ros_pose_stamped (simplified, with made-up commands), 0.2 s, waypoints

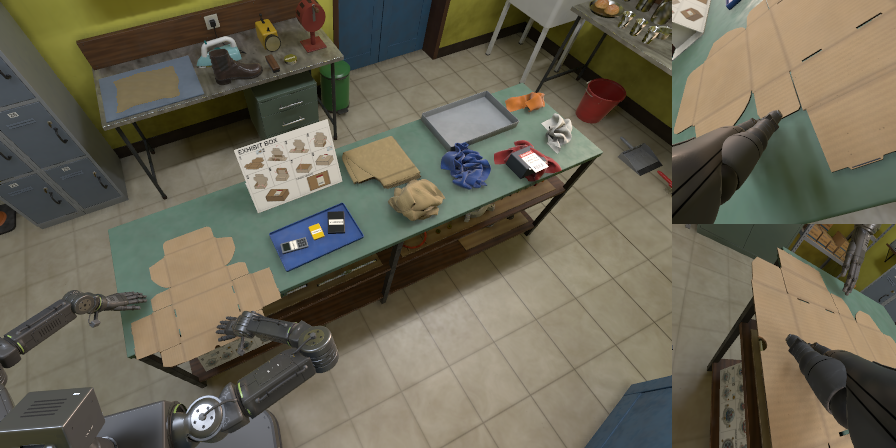R 363 -235 845, -6 -11 -99, 53 84 -13, 25, tips 47 87 62, 22 120 81, 3 128 86, -15 122 81, -34 103 72. L 562 179 846, -13 22 -97, -48 84 26, 24, tips 47 -87 62, 23 -121 81, 3 -128 86, -15 -121 82, -33 -102 74. Base. Camera -70 -502 2177, 51 -12 -85, -25 -97 -1
right_pose: {position: {x: 0.3627, y: -0.2348, z: 0.8445}, orientation: {x: -0.275, y: -0.959, z: 0.063, w: 0.015}}
right_gripper: {position: 0.0246}
right_thumb: {thumb_x: 0.0469, thumb_y: 0.0873, thumb_z: 0.0623}
right_index: {index_x: 0.0221, index_y: 0.1205, index_z: 0.0812}
right_middle: {middle_x: 0.0035, middle_y: 0.1284, middle_z: 0.0860}
right_ring: {ring_x: -0.0147, ring_y: 0.1225, ring_z: 0.0813}
right_little: {little_x: -0.0337, little_y: 0.1032, little_z: 0.0718}
left_pose: {position: {x: 0.5624, y: 0.1793, z: 0.8456}, orientation: {x: 0.256, y: -0.958, z: -0.124, w: 0.036}}
left_gripper: {position: 0.0245}
left_thumb: {thumb_x: 0.0470, thumb_y: -0.0873, thumb_z: 0.0623}
left_index: {index_x: 0.0229, index_y: -0.1205, index_z: 0.0812}
left_middle: {middle_x: 0.0033, middle_y: -0.1283, middle_z: 0.0856}
left_ring: {ring_x: -0.0148, ring_y: -0.1213, ring_z: 0.0819}
left_little: {little_x: -0.0331, little_y: -0.1017, little_z: 0.0736}
base: {forward: 0.0000, left: 0.0000, turn_left: 0.000}

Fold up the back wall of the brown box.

right_pose: {position: {x: 0.3587, y: -0.2286, z: 0.8224}, orientation: {x: -0.260, y: -0.964, z: 0.058, w: 0.016}}
right_gripper: {position: 0.0245}
right_thumb: {thumb_x: 0.0469, thumb_y: 0.0873, thumb_z: 0.0622}
right_index: {index_x: 0.0224, index_y: 0.1203, index_z: 0.0820}
right_middle: {middle_x: 0.0034, middle_y: 0.1280, middle_z: 0.0864}
right_ring: {ring_x: -0.0147, ring_y: 0.1235, ring_z: 0.0805}
right_little: {little_x: -0.0333, little_y: 0.1029, little_z: 0.0722}
left_pose: {position: {x: 0.5733, y: 0.1833, z: 0.8419}, orientation: {x: 0.214, y: -0.970, z: -0.117, w: 0.025}}
left_thumb: {thumb_x: 0.0470, thumb_y: -0.0874, thumb_z: 0.0622}
left_index: {index_x: 0.0223, index_y: -0.1204, index_z: 0.0819}
left_middle: {middle_x: 0.0034, middle_y: -0.1281, middle_z: 0.0857}
left_ring: {ring_x: -0.0152, ring_y: -0.1210, ring_z: 0.0822}
left_little: {little_x: -0.0334, little_y: -0.1032, little_z: 0.0712}
base: {forward: -0.0003, left: 0.0001, turn_left: 0.000}
